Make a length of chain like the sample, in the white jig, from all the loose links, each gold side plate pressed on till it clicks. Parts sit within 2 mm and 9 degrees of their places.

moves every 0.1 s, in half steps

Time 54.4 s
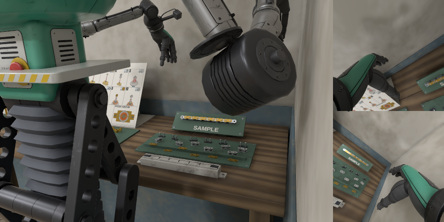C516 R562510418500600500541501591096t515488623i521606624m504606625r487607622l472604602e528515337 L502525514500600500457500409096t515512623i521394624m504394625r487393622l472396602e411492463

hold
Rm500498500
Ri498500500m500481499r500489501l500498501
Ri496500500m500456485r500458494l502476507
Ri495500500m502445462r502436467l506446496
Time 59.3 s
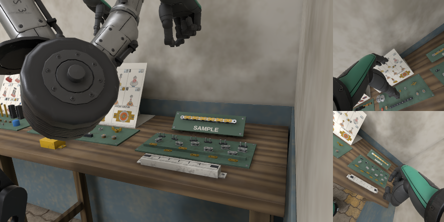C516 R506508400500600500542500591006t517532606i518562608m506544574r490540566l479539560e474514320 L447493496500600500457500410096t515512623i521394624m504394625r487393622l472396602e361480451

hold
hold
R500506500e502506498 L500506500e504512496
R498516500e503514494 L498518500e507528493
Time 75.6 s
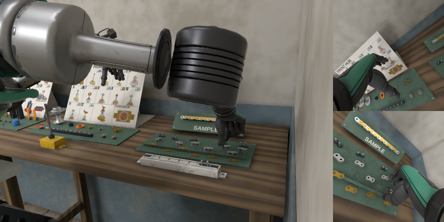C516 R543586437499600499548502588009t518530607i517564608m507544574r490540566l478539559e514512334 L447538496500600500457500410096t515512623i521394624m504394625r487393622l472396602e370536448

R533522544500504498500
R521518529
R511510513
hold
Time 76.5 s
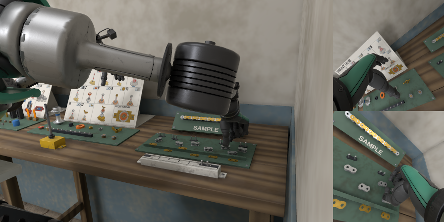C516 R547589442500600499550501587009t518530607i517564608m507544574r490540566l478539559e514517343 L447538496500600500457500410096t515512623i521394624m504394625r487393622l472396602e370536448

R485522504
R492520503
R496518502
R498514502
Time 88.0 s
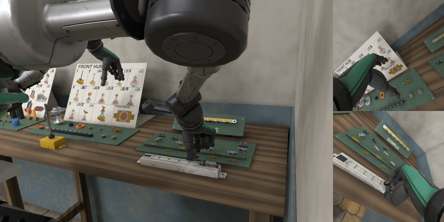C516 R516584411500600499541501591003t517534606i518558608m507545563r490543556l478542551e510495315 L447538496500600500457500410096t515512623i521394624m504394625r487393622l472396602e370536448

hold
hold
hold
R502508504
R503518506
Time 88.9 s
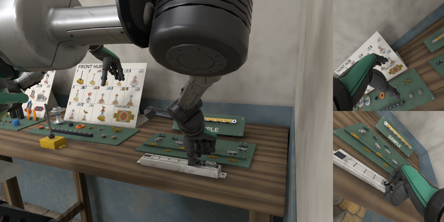C516 R516589412499600499541501591003t517534606i518558608m507545563r490543556l478542551e511497317 L447538496500600500457500410096t515512623i521394624m504394625r487393622l472396602e370536448

hold
hold
hold
Rt501504498i501497498
Rt500501500i500499500
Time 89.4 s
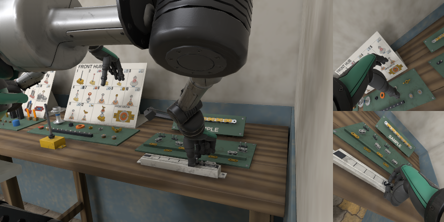C516 R516589412499600499541501591003t517534606i518558608m507545563r490543556l478542551e511498317 L447538496500600500457500410096t515512623i521394624m504394625r487393622l472396602e370536448

Rt500499500i500501500
Rt500498500i500502500
Rt500497501i500503500
Rt500496500i499504500
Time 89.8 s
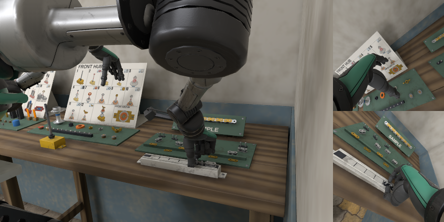C516 R516589412499600499541501591005t517532607i519560607m507545563r490543556l478542551e511498317 L447538496500600500457500410096t515512623i521394624m504394625r487393622l472396602e370536448

Rt500497500i499504500
hold
R500492500i500501500
R500476500m500500501r500500501l500500501
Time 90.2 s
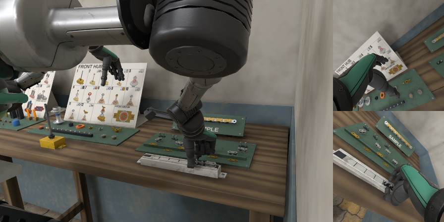C516 R516589412499600499541501591010t517530606i518563607m507545563r490543556l478542551e511497317 L447538496500600500457500410096t515512623i521394624m504394625r487393622l472396602e370536448

R504468502500502500500m500499504r500500503l501498502
R511474505500504498500t500501500m500498507r500499503l501498503
R527488513500506500500m500498508r500497504l501497504
R546496523500510500500m500500506r500498504l500499505
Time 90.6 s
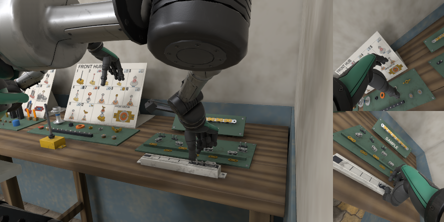C516 R519584413500600499544501590008t517530607i518563607m507543569r490541560l479539554e511496316 L447538496500600500457500410096t515512623i521394624m504394625r487393622l472396602e370536448

R565498533500514500500m500500504r500498504
R576500539500518500500m500501503r500499503l500501503
R582498543500520500500r500500502l501500502
R584498544500520498500r500500502
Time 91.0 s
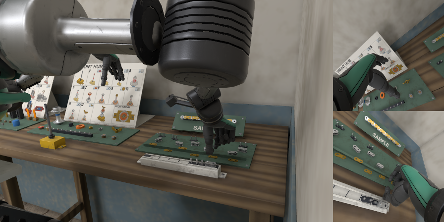C516 R533584421499600499553502584008t517531606i518563607m507544574r490539564l479539559e513503322 L447538496500600500457500410096t515512623i521394624m504394625r487393622l472396602e370536448

R584500544500520498500e509536547
R586502542500520498500r500501501
R580506541500518498500r500501501
R572514536500518498500
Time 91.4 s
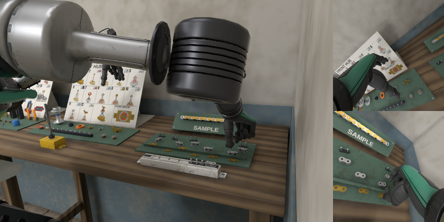C516 R550585430499600498564502577008t517531606i518563607m507544574r490540565l479539559e514511333 L447538496500600500457500410096t515512623i521394624m504394625r487393622l472396602e370536448

R557516531502514498500
R538518518500510498500
R521514508
R508506503500502498500
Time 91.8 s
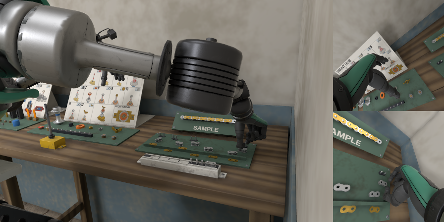C516 R558588434499600498570502572008t517531606i518563607m507544574r490540566l479539559e514516340 L447538496500600500457500410096t515512623i521394624m504394625r487393622l472396602e370536448

R502500500
hold
hold
R493506505
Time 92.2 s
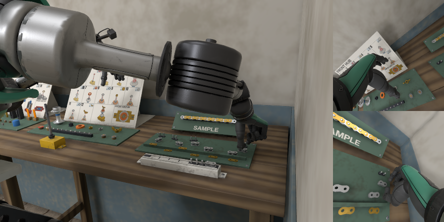C516 R558589434500600499570501572008t517531606i518563607m507544574r490540566l479539559e514516340 L447538496500600500457500410096t515512623i521394624m504394625r487393622l472396602e370536448

R489510511502498498500
R489514511
R491514507500498500500
R496512502
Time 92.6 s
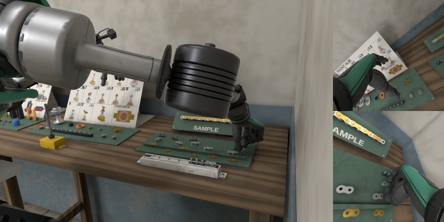C516 R556591436500600499569500573008t517531606i518563607m507544574r490540566l479539559e514517341 L447538496500600500457500410096t515512623i521394624m504394625r487393622l472396602e370536448

R498508500
hold
R500500500
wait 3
Rt500503500i500498501
R500498500t500505500i500496501
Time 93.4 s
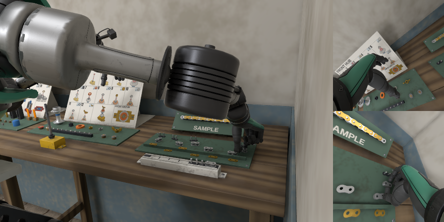C516 R556592436500600499569501573007t517531606i518563608m507544574r490540566l479539559e513518342 L447538496500600500457500410096t515512623i521394624m504394625r487393622l472396602e370536448

Ri500495500
Ri501494500
Ri501494500
Rt500497499i500499499
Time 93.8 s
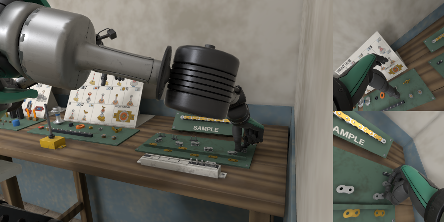C516 R557592436500600499569500573001t517534607i518558609m507544574r490540566l479539559e513518342 L447538496500600500457500410096t515512623i521394624m504394625r487393622l472396602e370536448

Rt500501498i500498498m500500499r500500499
Rt501505496i501496496m500500497r500500497l500500498
R500496500t501507497i501493497
R500484500m500500497r500500497l501500497
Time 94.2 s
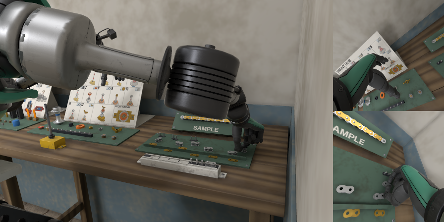C516 R557592436500600499569501573002t518534606i518557608m507544572r490540564l479539558e513518342 L447538496500600500457500410096t515512623i521394624m504394625r487393622l472396602e370536448

R498470498m500500497r500500497
R491460493500498500500m500500497r500500497l501501497
R479458486500496500500m500500497r500500497
R461462471500492500500
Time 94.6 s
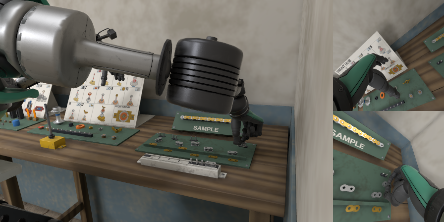C516 R555585435500600499568500573002t518534606i518557608m507544568r490540560l479540555e514515338 L447538496500600500457500410096t515512623i521394624m504394625r487393622l472396602e370536448

R442472457500490500500i501493496m500500497r500501497l500500498
R426484445500486500500
R416492438500484502500m500500497l500500498
R411500434500484502500
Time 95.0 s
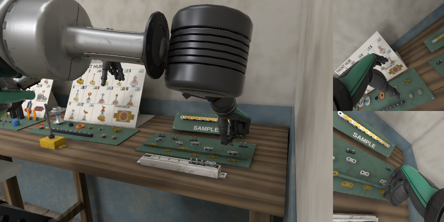C516 R541581425501600500561500579002t518534606i518557608m507544565r491541558l479540553e513506325 L447538496500600500457500410096t515512623i521394624m504394625r487393622l472396602e370536448

R413502436500484502500m500501498r499501499l500501499
R418504440500486502500
R429506448500488502500
R450506462498490502500r500501499l500501499
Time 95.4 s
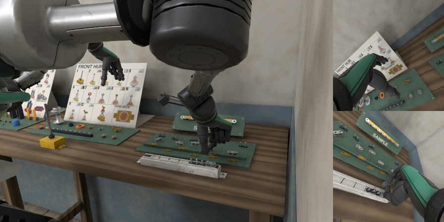C516 R525582413501600500554499584002t518534606i518557608m507545563r490542557l479541552e510495316 L447538496500600500457500410096t515512623i521394624m504394625r487393622l472396602e370536448

R468506476
R485504490500496502500
hold
R498500498
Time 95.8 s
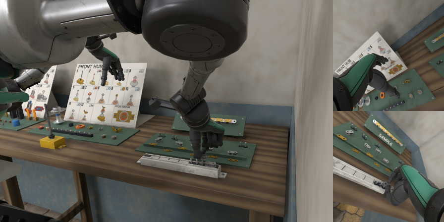C516 R521582410500600500551500586002t518534606i518557608m507545563r490542556l478541551e510493314 L447538496500600500457500410096t515512623i521394624m504394625r487393622l472396602e370536448

hold
hold
hold
hold
R498502504500502500500
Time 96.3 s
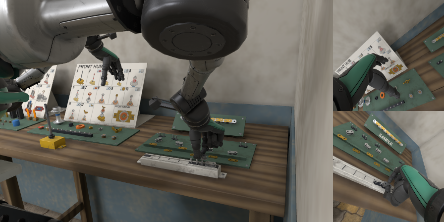C516 R521582409500600500551500586002t518534606i518557608m507545563r490542556l478541551e509493314 L447538496500600500457500410096t515512623i521394624m504394625r487393622l472396602e370536448

R495504506
R493506507500502500500
R494506503
R496508502
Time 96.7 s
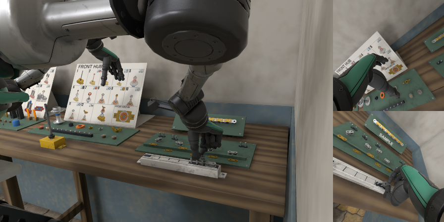C516 R520584411500600500552500585002t518534606i518557608m507545563r490542556l478541551e510494315 L447538496500600500457500410096t515512623i521394624m504394625r487393622l472396602e370536448

R498510500
R500510500500496500500
R500510500500490500500t500507497i502492495r500501500
R500510502500484500500
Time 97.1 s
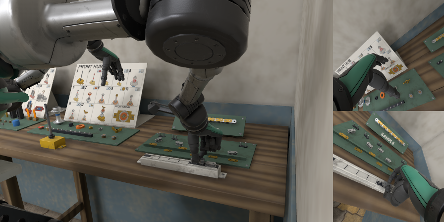C516 R520586411500600500549501587002t518534606i518557608m507545563r490543556l478541551e510495315 L447538496500600500457500410096t515512623i521394624m504394625r487393622l472396602e370536448

R500510500500486500500
R500508500500492500500
R500506500
hold
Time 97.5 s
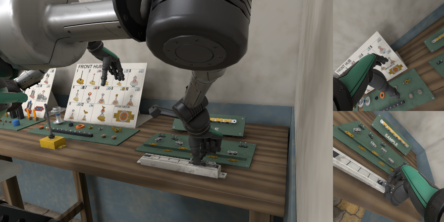C516 R520587411500600499543501590002t518534607i519556608m507545563r490543556l478541551e510495316 L447538496500600500457500410096t515512623i521394624m504394625r487393622l472396602e370536448

hold
hold
hold
Rt500504498i500496498
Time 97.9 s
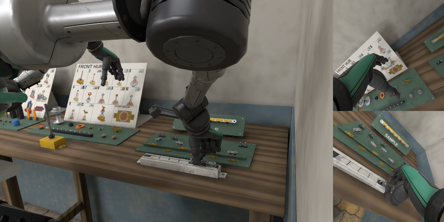C516 R520587411500600499543501590002t518534607i519557608m507545563r490543556l478541551e510495316 L447538496500600500457500410096t515512623i521394624m504394625r487393622l472396602e370536448

Rt500501500i500499500
Rt500499500i500501500
Rt500498500i500502500
Rt500497501i500503500
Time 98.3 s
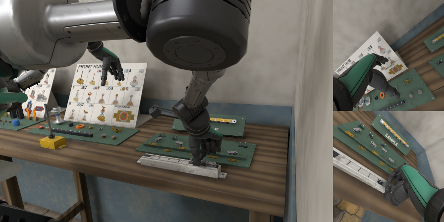C516 R520588411499600499543501590003t517533606i519557608m507545563r490543556l478541551e510496316 L447538496500600500457500410096t515512623i521394624m504394625r487393622l472396602e370536448

Rt500496500i500503500
Rt500493500i499509499m500499505r500498503l500500503
Rt499492499i498511499m500500506r500499503l500499503
Rt499495500i498509500m499500506r500498507l501498506
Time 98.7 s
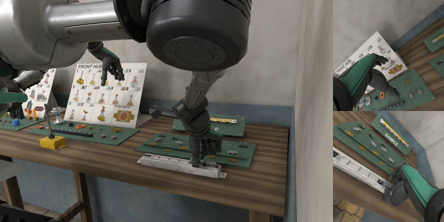C516 R520588411499600499544501590015t517526607i518566607m507544567r490542558l478541553e510496316 L447538496500600500457500410096t515512623i521394624m504394625r487393622l472396602e370536448

Rm499500506r500500504l500499503
R500494500r500499503
R500484500m500499504r500500502l500500502
R502480500500502500500
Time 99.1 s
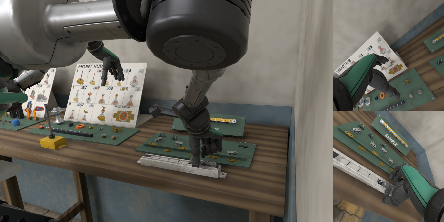C516 R520587411499600499544501590019t516524607i517570608m506544573r490541563l478540556e510495315 L447538496500600500457500410096t515512623i521394624m504394625r487393622l472396602e370536448

R504482500500510500500r500500502
R512488503500522500500r500500502l500500502
R521494508500538500500
R531498512500554500500r500499501
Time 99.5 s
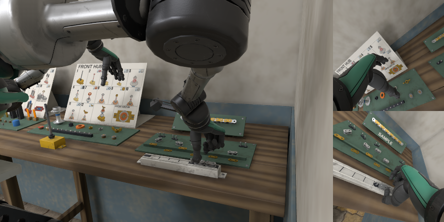C516 R522584411499600499556501583018t516524607i517570608m506544574r490541565l478540559e511495316 L447538496500600500457500410096t515512623i521394624m504394625r487393622l472396602e370536448

R537500514500564500500l501499501
R539500514500570498500
R541500515498574498500
R541500515498574500500
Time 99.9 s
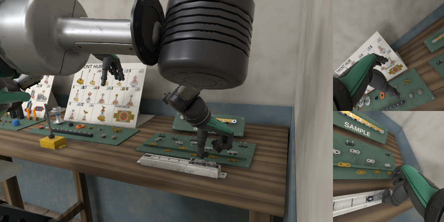C516 R530584414499600499588501548018t516524607i517570608m506544574r490540566l479539560e513504323 L447538496500600500457500410096t515512623i521394624m504394625r487393622l472396602e370536448

R540498517500574500500e509548561
R538500516500574500500e507546565
R538502516498574498500e504546573
R537510514498572500500
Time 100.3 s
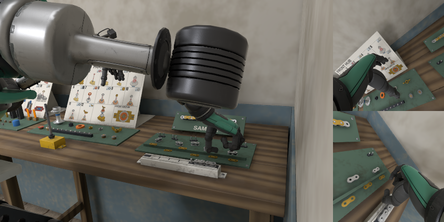C516 R538584417499600500600501499018t516524607i517570608m506544574r490540566l479539560e514513335 L447538496500600500457500410096t515512623i521394624m504394625r487393622l472396602e370536448

R535514514498564500500
R527518511498552500500
R519520506500536498500
R510516503500520498500
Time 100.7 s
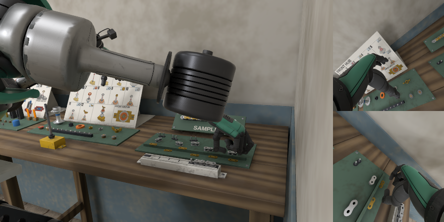C516 R544588420499600499593500462018t516524607i517570608m506544574r490540566l479539560e513520346 L447538496500600500457500410096t515512623i521394624m504394625r487393622l472396602e370536448

R504508500
hold
R500498500500500500500
hold
R500500500
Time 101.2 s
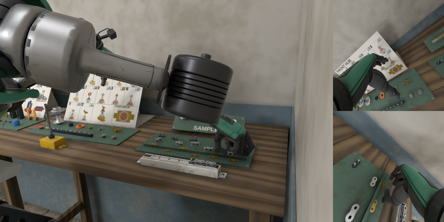C516 R544589420499600499591500459018t516524607i517570608m506544574r490540566l479539560e512521348 L447538496500600500457500410096t515512623i521394624m504394625r487393622l472396602e370536448

R502508504
R501514508
R501520508
R499520506
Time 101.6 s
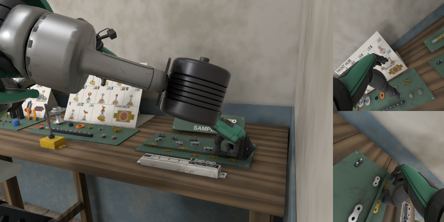C516 R545592421499600499591500459018t516524607i517570608m506544574r490540566l479539560e512523349 L447538496500600500457500410096t515512623i521394624m504394625r487393622l472396602e370536448

R500518502
R500512500
R500506500
hold
hold
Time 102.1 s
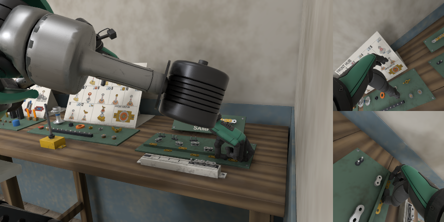C516 R545594422500600499591500459018t516524607i517570608m506544574r490540566l479539560e511524350 L447538496500600500457500410096t515512623i521394624m504394625r487393622l472396602e370536448

Rt501505500i500495500
hold
Ri501495500
Ri500495500
Rt500498499i500498499l500500499
